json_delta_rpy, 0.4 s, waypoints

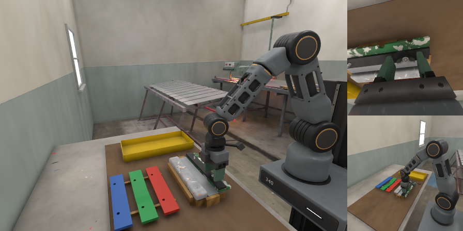R 410 -98 996, -1 0 -100, -3 100 0, 52. Base. Camera 746 401 1404, -33 -89 -30, -93 36 -3

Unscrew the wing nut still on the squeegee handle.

{"arm": {"position": {"x": -0.3, "y": 0.9, "z": -2.3}, "rotation": {"roll": 0.1, "pitch": -0.1, "yaw": -0.9}}}
